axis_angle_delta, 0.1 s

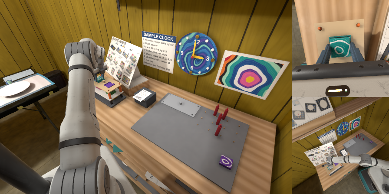R 363 708 145, -8 32 -94, 97 24 0, 48. Camera 114 -206 660, 46 63 -63, 79 -61 -4

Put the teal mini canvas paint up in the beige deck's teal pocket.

position: 0.0 0.0 0.0; rotation: -0.90 0.43 -0.09 0.1; gripper: 6.3
